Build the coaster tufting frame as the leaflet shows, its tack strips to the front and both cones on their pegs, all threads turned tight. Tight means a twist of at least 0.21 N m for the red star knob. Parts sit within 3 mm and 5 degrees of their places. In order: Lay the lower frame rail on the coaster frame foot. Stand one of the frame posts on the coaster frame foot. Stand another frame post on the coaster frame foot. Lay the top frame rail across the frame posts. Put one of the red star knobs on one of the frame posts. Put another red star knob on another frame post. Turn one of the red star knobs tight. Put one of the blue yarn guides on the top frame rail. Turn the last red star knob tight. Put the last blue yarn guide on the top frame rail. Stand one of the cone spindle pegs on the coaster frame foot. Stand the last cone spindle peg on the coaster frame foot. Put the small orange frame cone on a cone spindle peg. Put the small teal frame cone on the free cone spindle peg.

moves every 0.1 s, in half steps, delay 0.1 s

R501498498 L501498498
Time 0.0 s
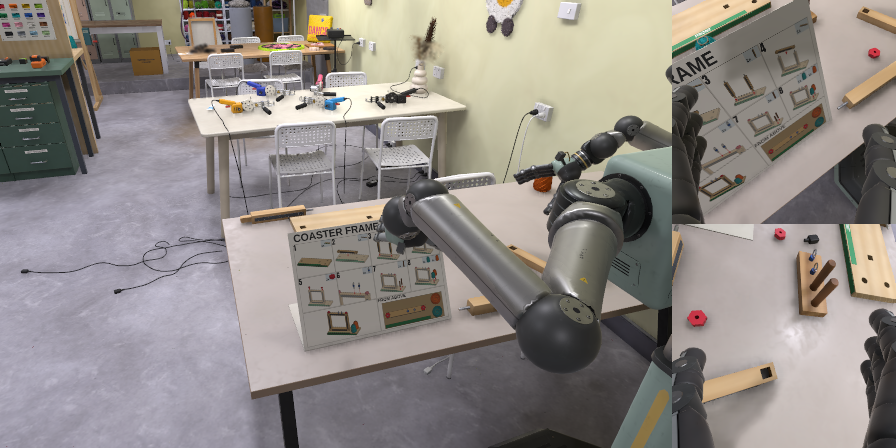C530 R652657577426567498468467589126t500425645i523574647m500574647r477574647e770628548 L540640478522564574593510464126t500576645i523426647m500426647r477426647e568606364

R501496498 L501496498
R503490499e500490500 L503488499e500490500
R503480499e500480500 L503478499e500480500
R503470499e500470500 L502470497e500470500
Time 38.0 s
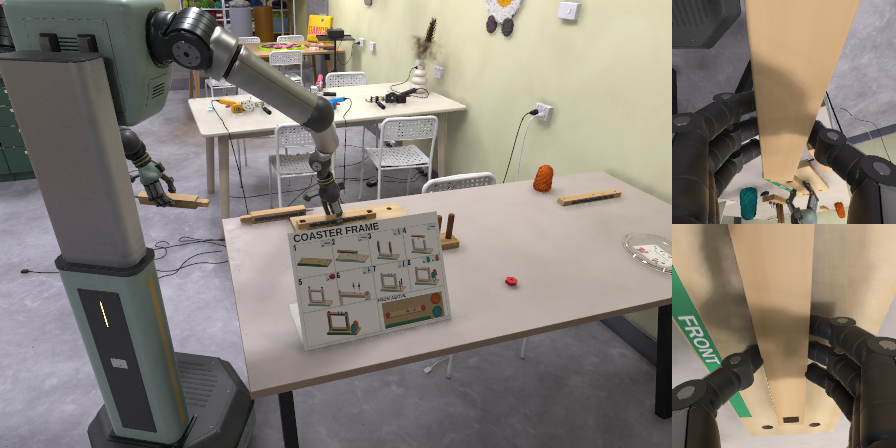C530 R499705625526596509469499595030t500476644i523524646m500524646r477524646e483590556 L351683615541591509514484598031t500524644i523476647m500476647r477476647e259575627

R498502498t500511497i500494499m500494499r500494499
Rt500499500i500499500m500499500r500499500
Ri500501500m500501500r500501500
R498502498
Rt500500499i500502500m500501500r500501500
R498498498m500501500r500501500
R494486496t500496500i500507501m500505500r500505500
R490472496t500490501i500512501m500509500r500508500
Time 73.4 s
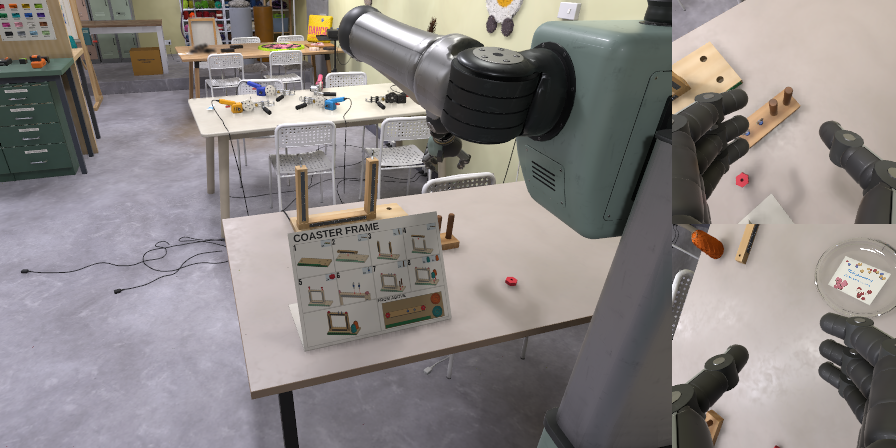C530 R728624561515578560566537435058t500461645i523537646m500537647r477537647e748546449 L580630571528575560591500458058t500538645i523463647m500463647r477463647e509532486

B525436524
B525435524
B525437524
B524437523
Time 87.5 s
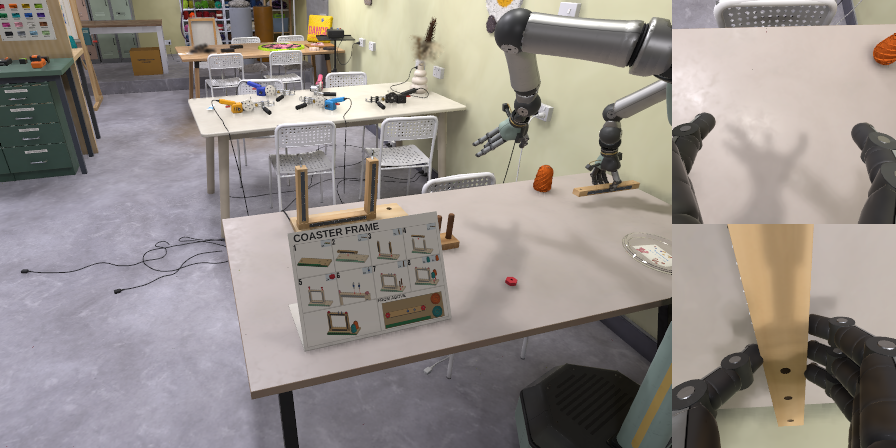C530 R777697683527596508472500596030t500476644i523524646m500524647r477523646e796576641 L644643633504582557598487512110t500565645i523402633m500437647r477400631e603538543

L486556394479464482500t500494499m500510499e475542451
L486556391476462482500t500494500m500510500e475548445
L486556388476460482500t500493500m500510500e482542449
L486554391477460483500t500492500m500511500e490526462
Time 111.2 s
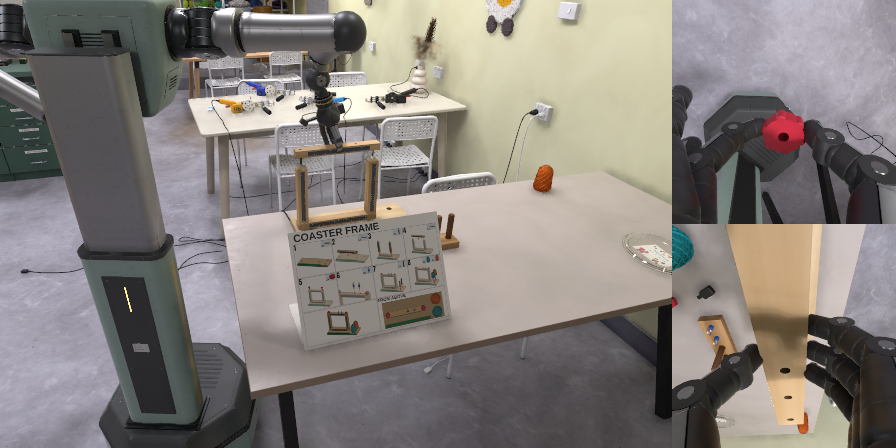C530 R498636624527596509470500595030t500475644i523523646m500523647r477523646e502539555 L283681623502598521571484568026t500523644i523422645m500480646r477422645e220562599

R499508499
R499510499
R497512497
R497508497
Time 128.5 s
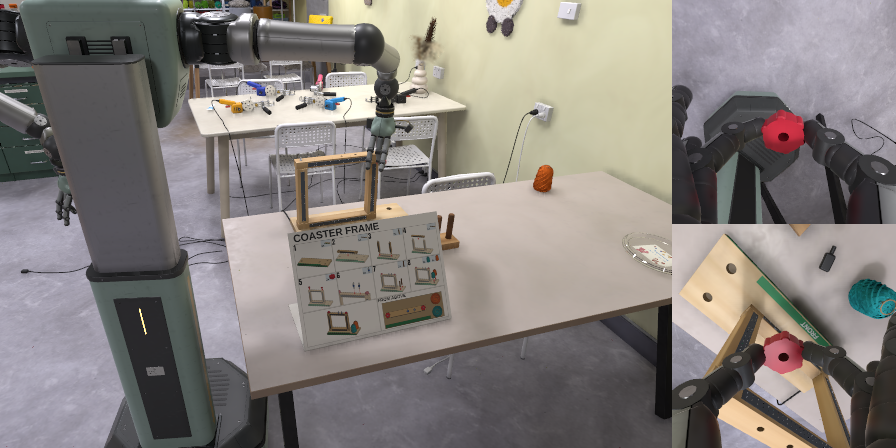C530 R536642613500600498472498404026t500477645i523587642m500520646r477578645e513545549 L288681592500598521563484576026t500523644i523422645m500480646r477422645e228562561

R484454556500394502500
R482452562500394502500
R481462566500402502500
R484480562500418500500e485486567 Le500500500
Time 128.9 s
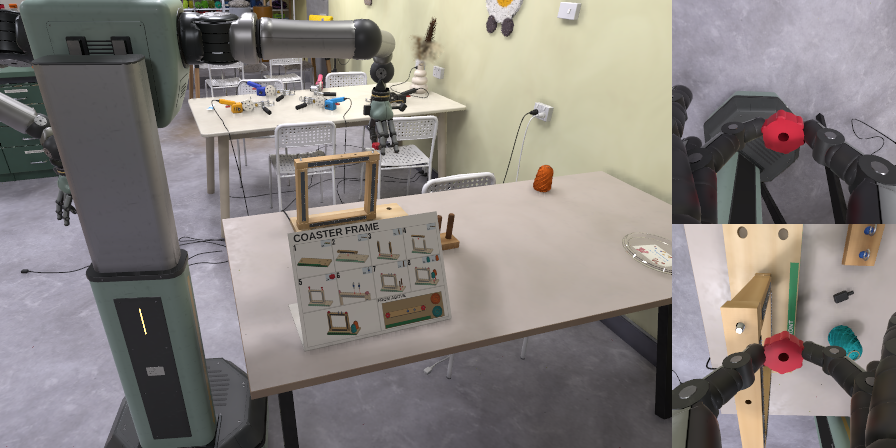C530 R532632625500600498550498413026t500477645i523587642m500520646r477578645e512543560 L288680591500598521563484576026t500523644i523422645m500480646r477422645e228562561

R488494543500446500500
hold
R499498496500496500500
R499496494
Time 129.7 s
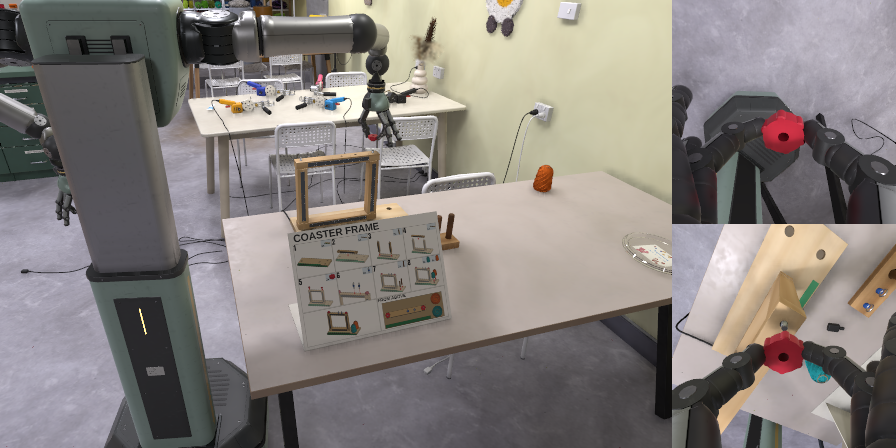C530 R530630635500600498581499441026t500477645i523587642m500520646r477578645e510541569 L288680591500598521563484576026t500523644i523422645m500480646r477422645e228562560

R501528496
R501528496
R499522496
R498516498502500498500
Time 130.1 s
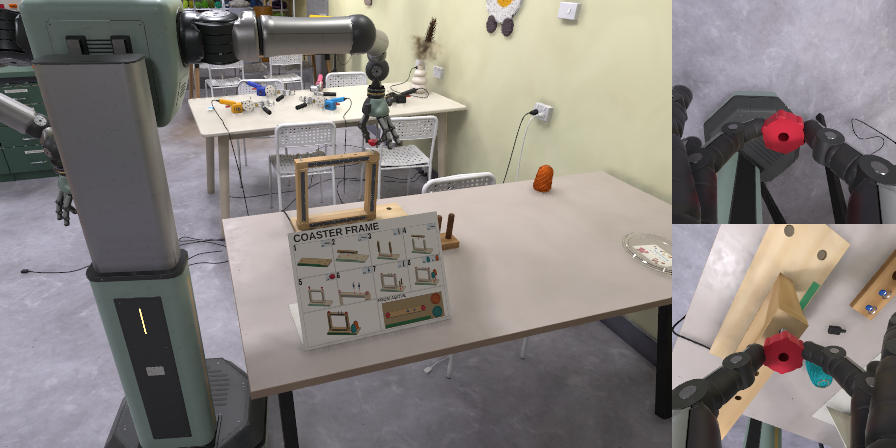C530 R530635635500600497580498441026t500477645i523587642m500520646r477578645e510542570 L288681591500598521563484576026t500523644i523422645m500480646r477422645e228562560

R498510498
R498508498
R498506498500508500500
R498504498500536500500
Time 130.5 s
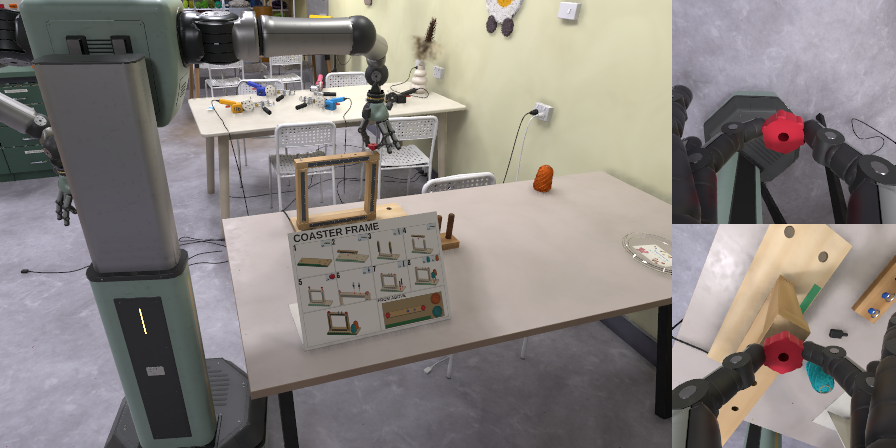C530 R530638635501600498580498441026t500477645i523587642m500520646r477578645e510543570 L288681591500598521563484576026t500523644i523422645m500480646r477422645e228562560

R498502498500564500500
R498500498500578500500
R499498496500578500500
R499498496502580500500
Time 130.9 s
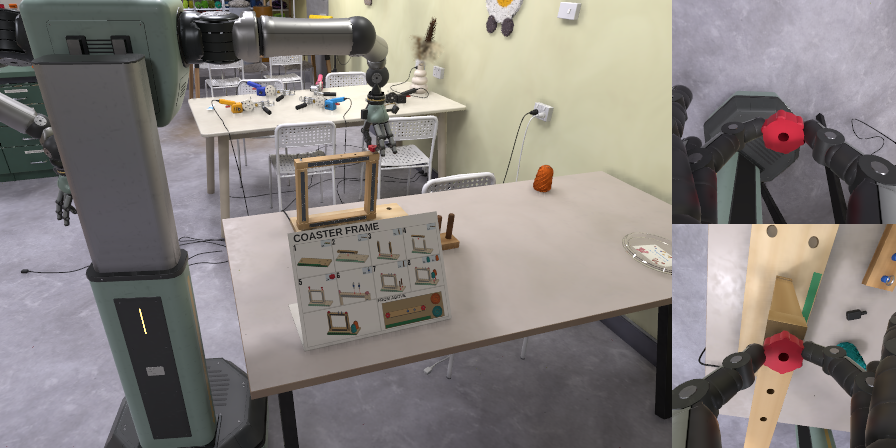C530 R530640635500600498550498414026t500477645i523587642m500520646r477578645e509543571 L288681591500598521563484576026t500523644i523422645m500480646r477422645e228562560

R499500496500572500500
R498500498500542500500
R498504498
hold
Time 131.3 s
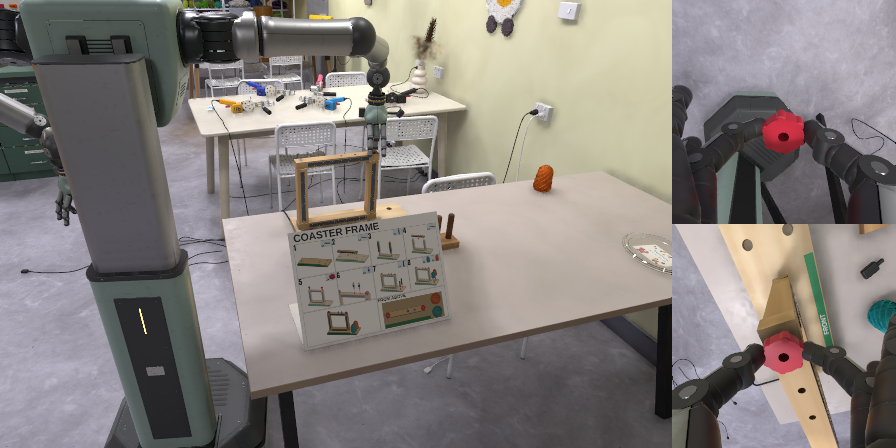C530 R530640634498600499505499400026t500477645i523587642m500520646r477578645e510544570 L288680591500598521563484576026t500523644i523422645m500480646r477422645e228562560

hold
R499502496500546500500t500510497m500486496
R499504496500594500500t500511497m500484495
R497504496498612500500
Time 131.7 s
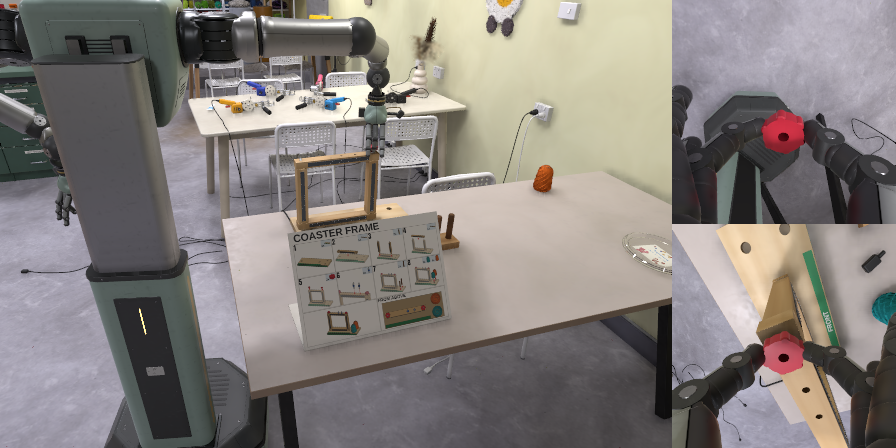C530 R530640634498600499490499401026t500477644i523587642m500520646r477578645e510544570 L288681591500598521563484576026t500523644i523422645m500480646r477422645e228562560

R497504496498614500500m500483494
R496504497500614500500
R496504497500612500500
R494504497500612500500
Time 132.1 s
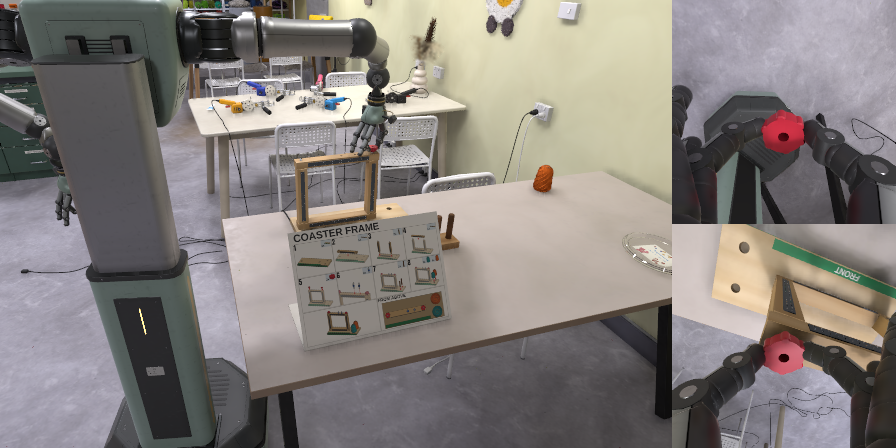C530 R530640634498600501419499442025t500477644i523587642m500520646r477578645e510544568 L288681591500598521563484576026t500523644i523422645m500480646r477422645e228562560

R496504499500614500500
R496504499500612502500e499496504 Le500500502
R496504499500612502500
R498504502500612500500
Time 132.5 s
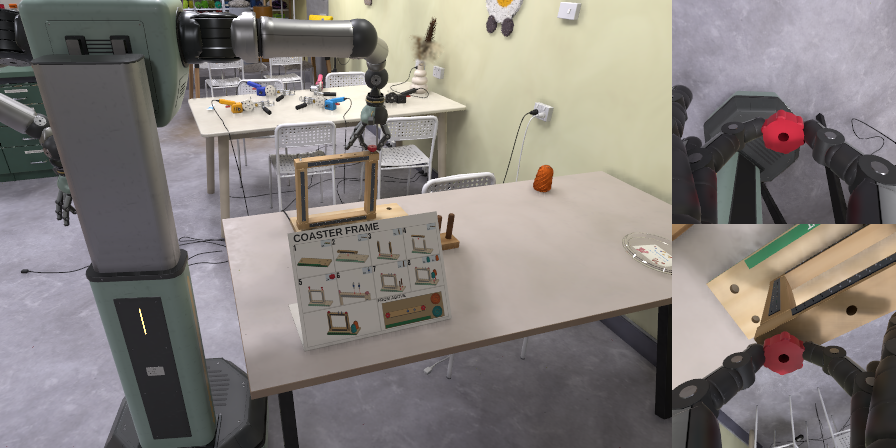C530 R529640634499600502403499523025t500477644i523587642m500520646r477578645e510544567 L288681591500598521563484576026t500523644i523422645m500480646r477422645e228562560

R498504498498614500500
R498504500500614500500
R500504500500614500500
R500504500500614502500
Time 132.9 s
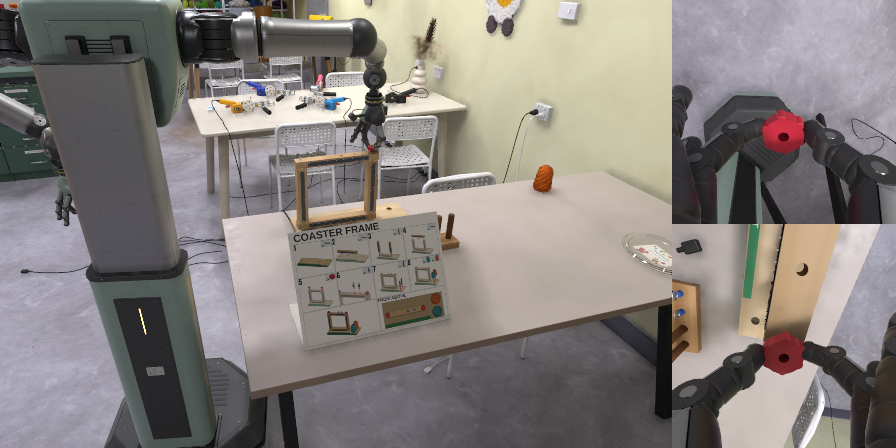C530 R529640635501600502453499588025t500477644i523587642m500520646r477578645e510544567 L288681591500598521563484576026t500523644i523422645m500480646r477422645e228562561

R500504500500612502500
R502504500500612500500
R502504500500612500500
R502504498500614500500e499498510
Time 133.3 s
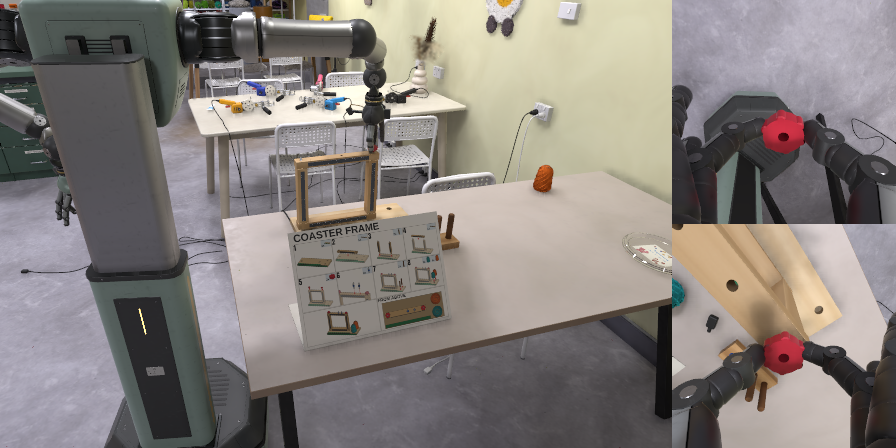C530 R530640636502600501535499594025t500477644i523587642m500520646r477578645e510545569 L288681591500598521563484576026t500523644i523422645m500480646r477422645e228562561

R502504498500612500500
R504504499500612498500
R503504496500606500500
R501504496500568500500
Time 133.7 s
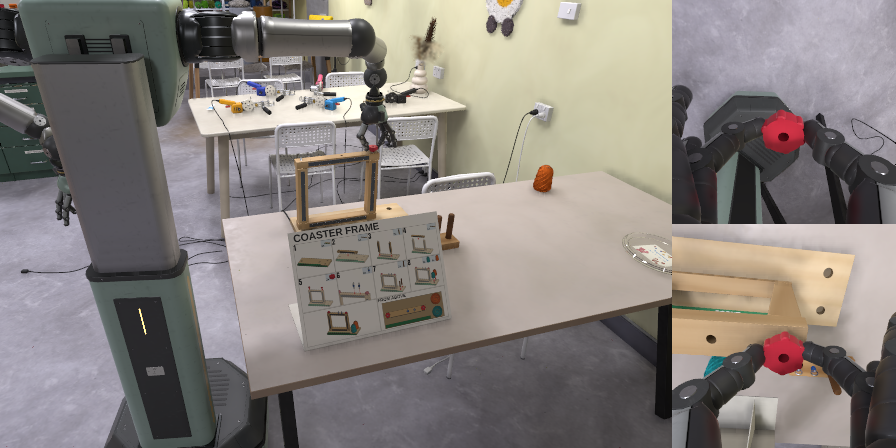C530 R530640636502600499593499536025t500477644i523587642m500520646r477578645e509545570 L288681591500598521563484576026t500523644i523422645m500480646r477422645e228562561

hold
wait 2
Rt500506499i500501499m500492498
Rt500499500i500501500m500499500
Rm500501500
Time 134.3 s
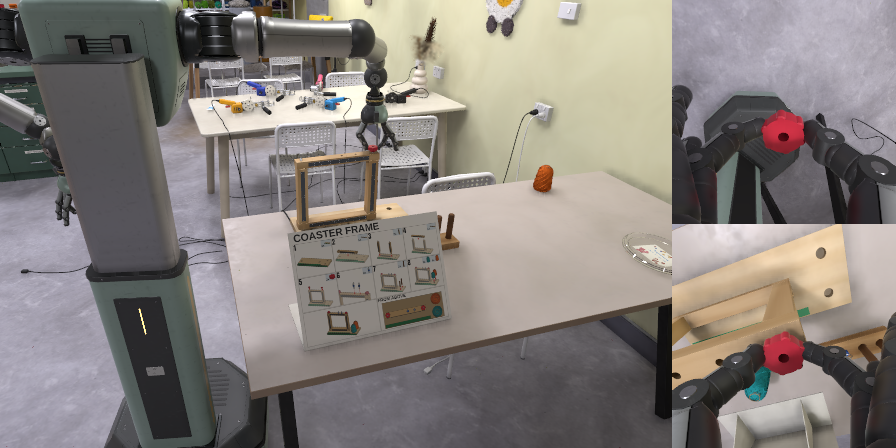C530 R530640636501600499600499506025t500477644i523586642m500520646r477578645e509545570 L288681591500598521563484576026t500523644i523422645m500480646r477422645e228562561

R500504498500490500500t500499500i500501499
R500502498500452500500m500501500
R498500498500412500500t500499500m500502500r500502499
R496498497500394500500t500495500m500505500r500503499
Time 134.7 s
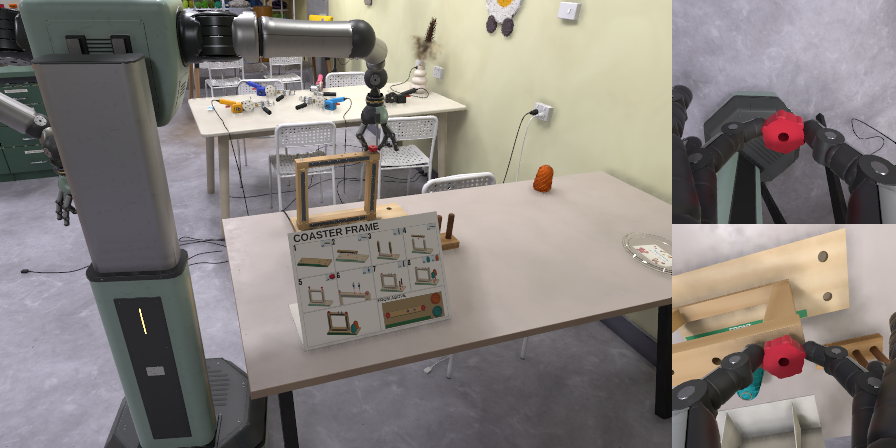C530 R530641636501600499598499522029t500475645i523586642m500522646r477578645e509545570 L288681592500598521563484576026t500523644i523422645m500480646r477422645e228562561

R494496497500388500500t500492500i500509494m500507500r500512494
R495496495502388500500t500491500i500512491r500514492
R497498496502390500500t500495500i500511492m500504501r500513492
R497498496500390500500t500499500i500509493r500513491
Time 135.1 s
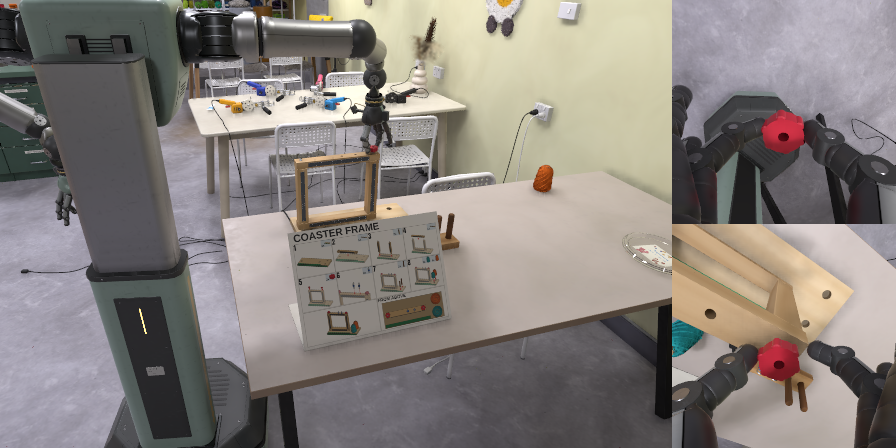C530 R530641636502600500551499586041t500469645i523593637m500528646r477588640e510545569 L288680591500598521563484576026t500523644i523422645m500480646r477422645e228562561

R496498497500390500500t500501500i500506495r500510493
R498498498500390502500r500507494
R499496496500388500500e499494506 Le500502502
R497496496500390500500i500502498r500502498
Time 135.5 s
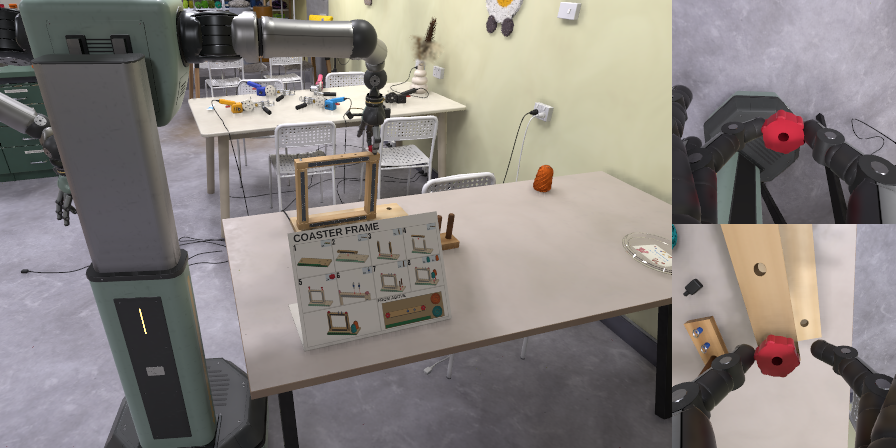C530 R530641635500600501470499595044t500468645i523601631m500530647r477601631e510545568 L288680591500598521563484576026t500523644i523422645m500480646r477422645e228562561

R499496496500390500500i500503497r500504496
R499500494500388500500r500504496
R498498498500390500500
R501496496500390500500i500504497
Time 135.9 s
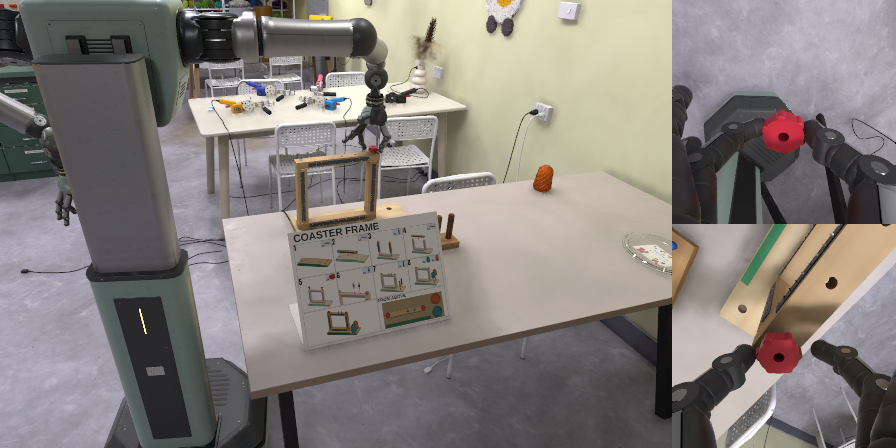C530 R529641635499600501409499542044t500468645i523600631m500530647r477600632e510544568 L288680591500598521563484576026t500523644i523422645m500480646r477422645e228562560

R501498496500390500500
R500498498500390500500i500502498
R498498498500390498500
R498498498500390498500
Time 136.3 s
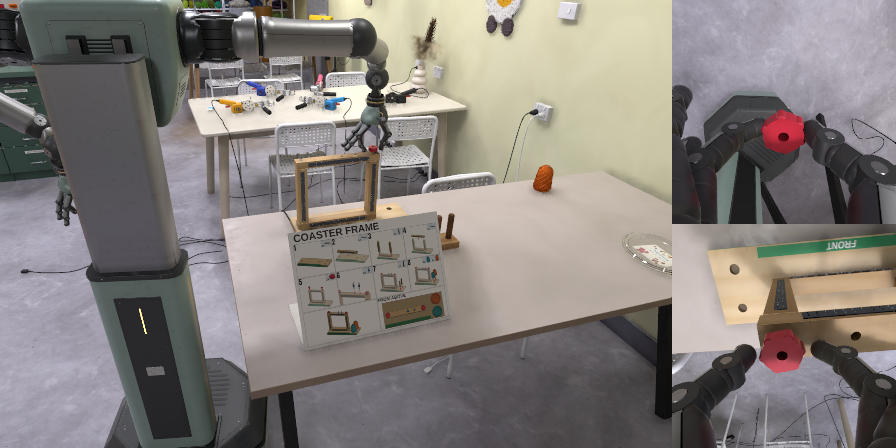C530 R530641635499600500408499461044t500468645i523603629m500530647r477599632e510544569 L288681591500598521563484576026t500523644i523422645m500479646r477422645e228562561

R500496498500390500500
R500496498502390500500e499492506 Le500500502
R498498498502390500500
R498496498502392500500
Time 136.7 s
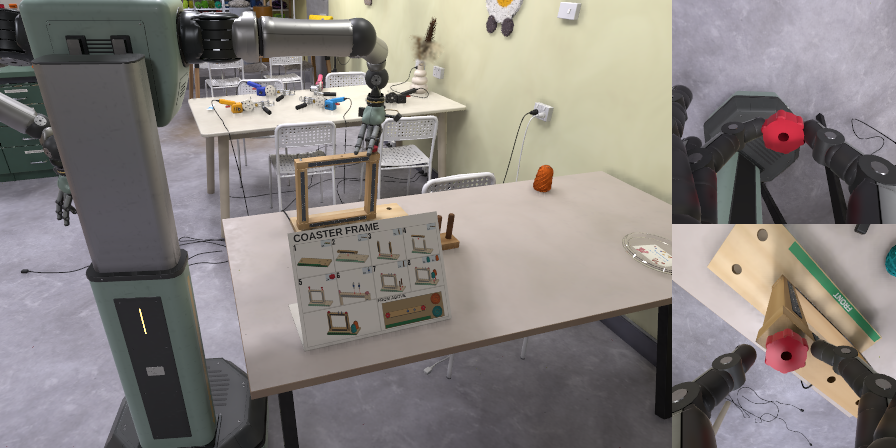C530 R530641635500600499468499405044t500468645i523603629m500530647r477599632e510544569 L288681591500598521563484576026t500523644i523422645m500480646r477422645e228562561

R501498496500390498500
R500498498500392498500
R498498500500390500500
R498496500500390500500
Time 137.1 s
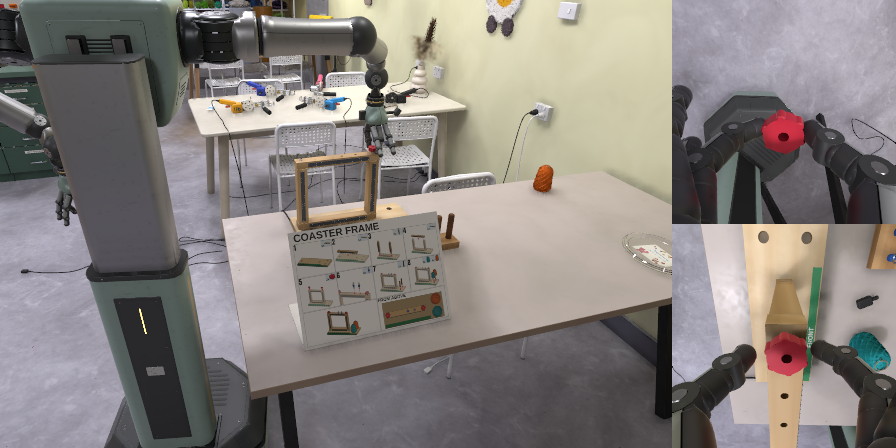C530 R530641635501600500548499412044t500468645i523603629m500530647r477599632e510543569 L288681591500598521563484576026t500523644i523422645m500480646r477422645e228562561

R498496498502396500500
R499498496502436500500
R499498496500476500500
hold
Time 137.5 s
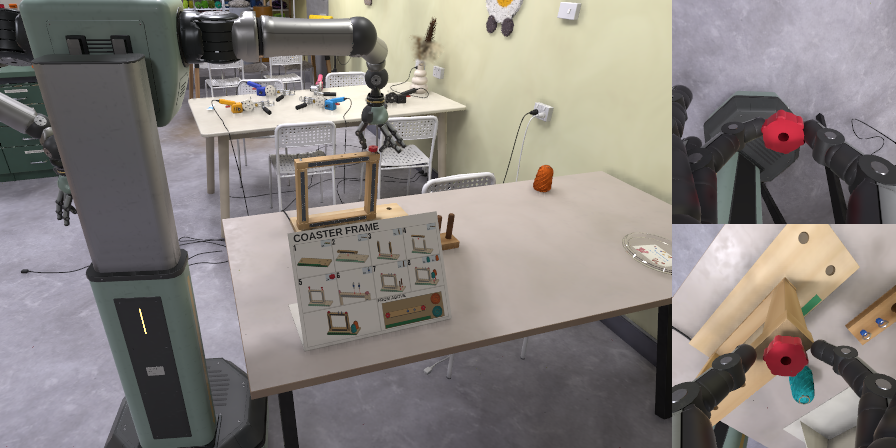C530 R530641635500600500593500463044t500468645i523603629m500530647r477599632e510543569 L288681592500598521563484576026t500523644i523422645m500480646r477422645e228562561

hold
R498498498500502500500t500501500m500498500r500503497
R499496496t500505500m500494500
R499496494t500508500m500491500
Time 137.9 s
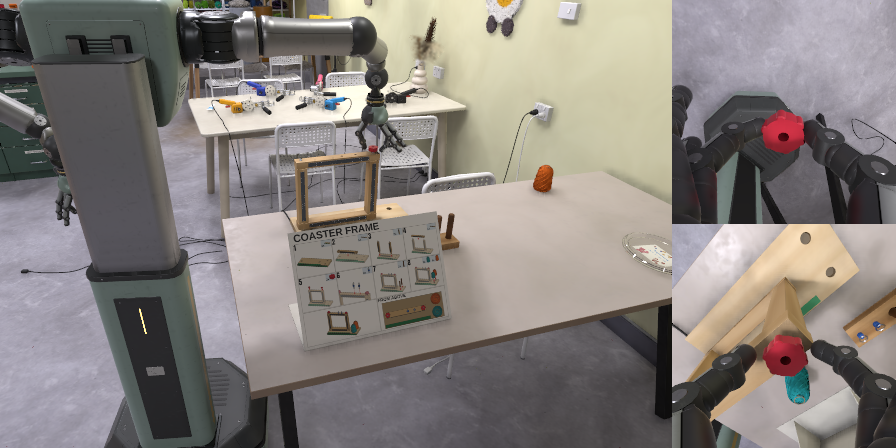C530 R530641635500600500593500464044t500468645i523603629m500529647r477599632e510543569 L288681591500598521563484576026t500523644i523422645m500480646r477422645e228562561

Rt500511500m500489500
R497498496500502500500t500510500m500494500
R496498497500510500500t500505500m500495499
R498498498500546500500t500501499m500494498
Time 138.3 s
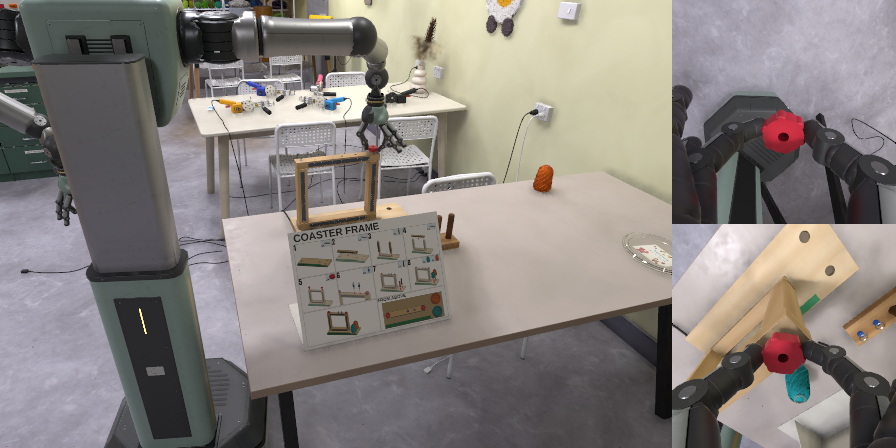C530 R530640634500600500593500463027t500477645i523603629m500521647r477598633e510543569 L288680591500598521563484576026t500523644i523422645m500480646r477422645e228562561

R498498498500588500500t500505498i500496504m500486495r500502499
R496498497500606500500t500510496i500494505m500480492r500498501
R496498497500608498500t500511496i500494505r500495504
R496496497500608498500t500512496i500494505m500481493r500494505
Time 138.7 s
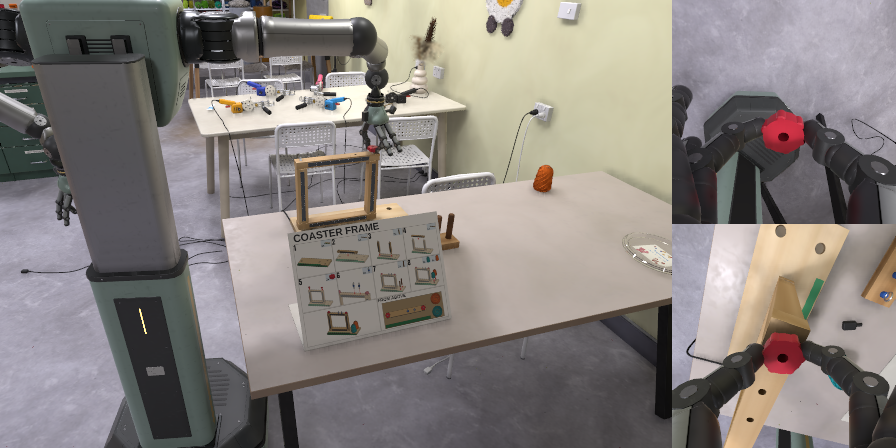C530 R530641634500600500560500420025t500477645i523600632m500519647r477598633e510544568 L288681591500598521563484576026t500523644i523422645m500480646r477422645e228562561

R496496497500608500500i500494505r500493505
R498498498500610500500i500493505r500494504
R498498498500612500500i500494504r500496503e499494506 Le500500502
R498496498500610500500r500495503
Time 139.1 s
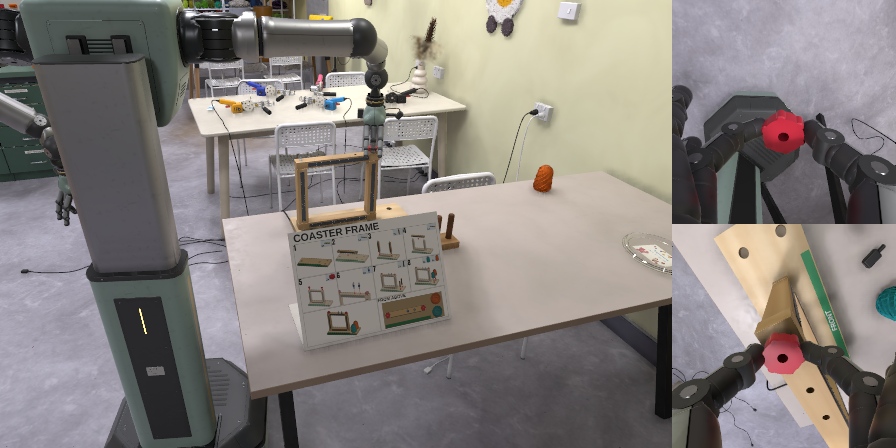C530 R530641634500600500482500402024t500477645i523593637m500519646r477590639e510544568 L288681591500598521563484576026t500523644i523422645m500480646r477422645e228562561

R496496499500608500500i500495503
R498498498500610500500i500495503r500498501
R498498498500612498500i500495503r500498501
R498498498500608500500r500497501
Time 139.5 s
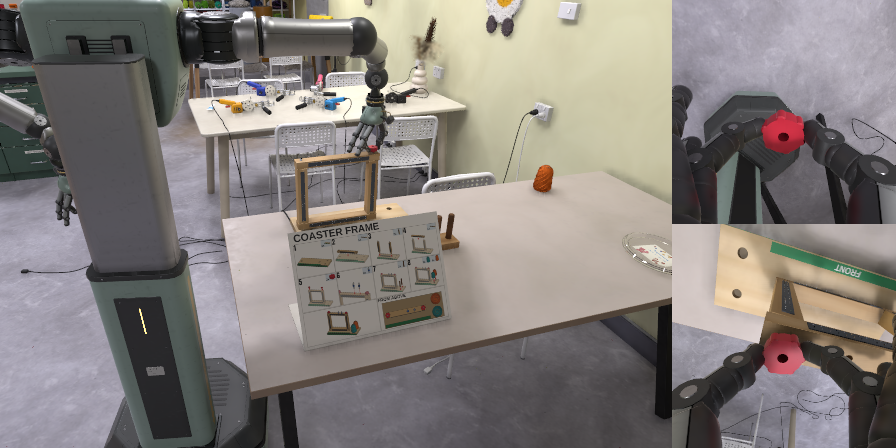C530 R530641634500600500415500448024t500477645i523587641m500519647r477586642e510544569 L288681591500598521563484576026t500523644i523422645m500480646r477422645e228562561

R498496500500608500500
R498496500500610500500i500498501r500497502
R498498498500610500500r500496502
R498498498500610500500
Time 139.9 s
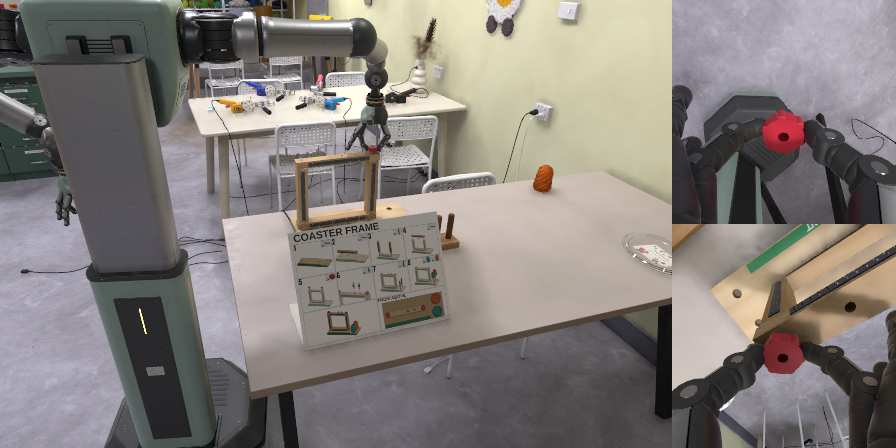C530 R530641634500600500404500528024t500477645i523584643m500519647r477583643e510544569 L288681591500598521563484576026t500523644i523422645m500480646r477422645e228562561

R498498498500612500500i500499501r500499500
R498498498500612500500i500499500r500499500
R500496498500608500500r500498500
R501498496500608500500
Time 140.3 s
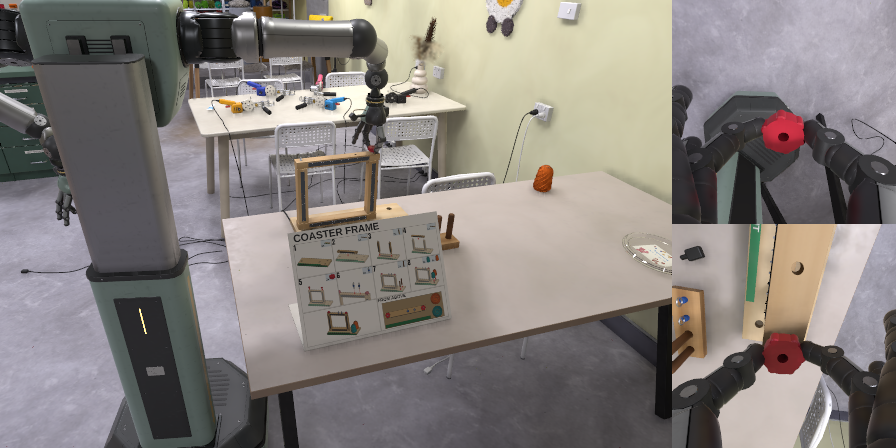C530 R530641635500600500456500590024t500477645i523582644m500519647r477580644e510545569 L288681591500598521563484576026t500523644i523422645m500480646r477422645e228562561

R498498498500610500500i500498501
R499498496500612500500i500497501e502494502
R498498498500610500500
R498498498500610500500
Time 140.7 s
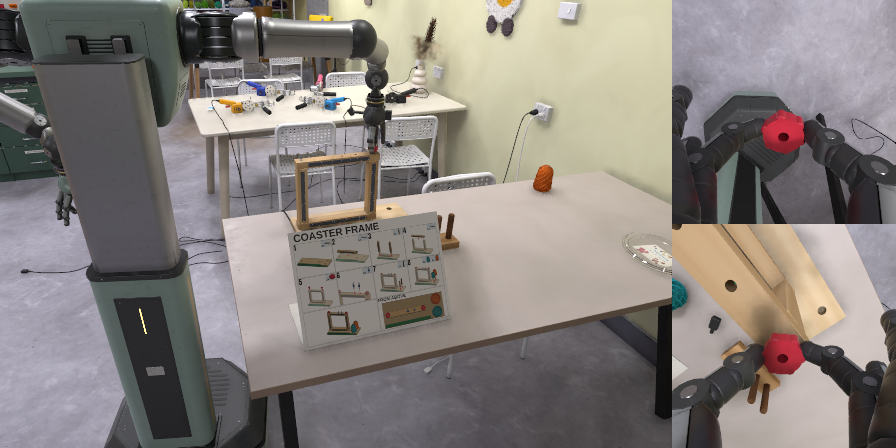C530 R530641634500600500536500593024t500477645i523580644m500519647r477577645e510545568 L288680591500598521563484576026t500523644i523422645m500480646r477422645e228562561

R498498498500612500500
R498498498500610500500
R499496496500604500500
R499498496500562500500
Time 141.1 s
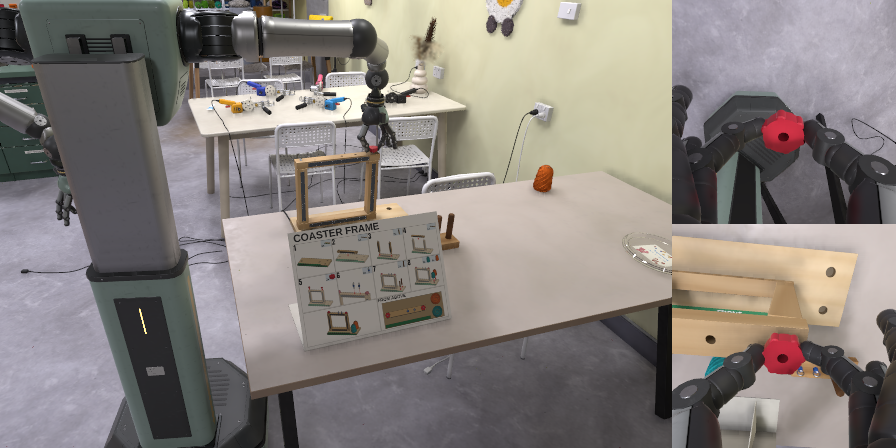C530 R530641634500600500593500536024t500477645i523578645m500519647r477577645e510545568 L288681591500598521563484576026t500523644i523422645m500480646r477422645e228562561

R498498498500524500500
hold
hold
Rt500509497i500499500m500486495
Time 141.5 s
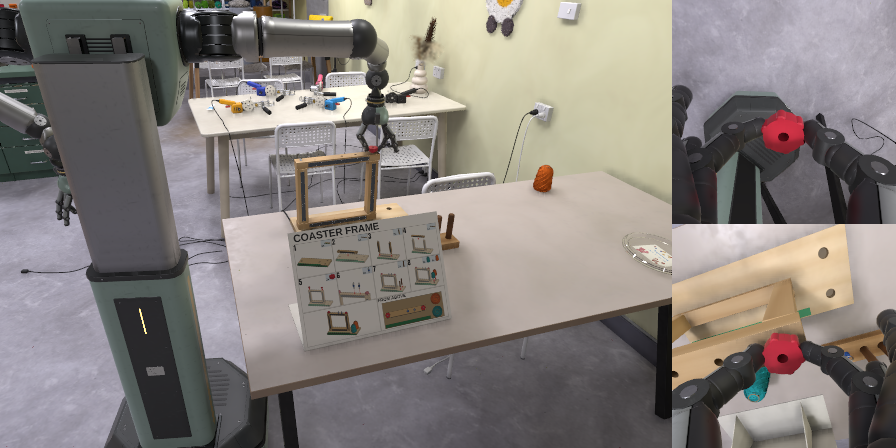C530 R530641634500600500600500508024t500477645i523578645m500519647r477577645e510545568 L288681591500598521563484576026t500523644i523422645m500480646r477422645e228562561

R498498498500498500500t500503499i500499500m500495499
Rt500499500i500501500m500501500
R498498498500492500500i500501500
R496498497500454500500t500499500
R498498498500412500500t500499500m500500499
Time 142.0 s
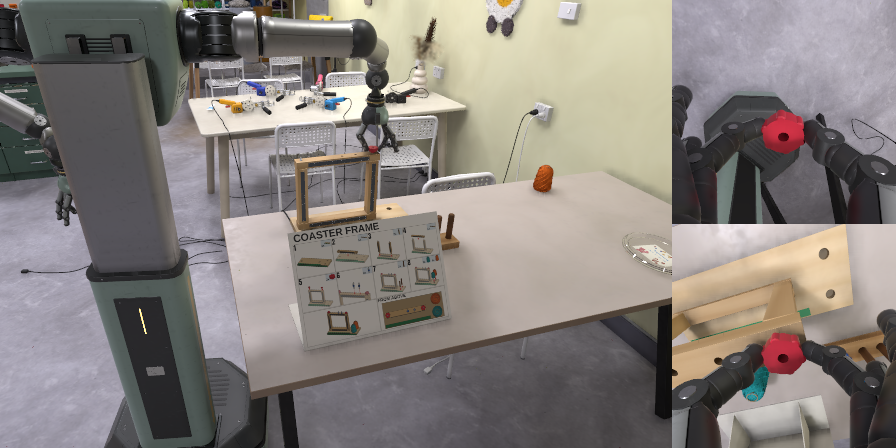C530 R530641634500600500599500511027t500476645i523579645m500521647r477577645e510545568 L288681591500598521563484576026t500523644i523422645m500480646r477422645e228562561

R498498498500392500500t500497500i500503499m500503500r500503499
R498498498502390500500t500492500i500510495m500508500r500510495
R496496497502390500500i500514492m500511500r500514493
R496496497500392500500t500495500i500513492m500508500r500514492
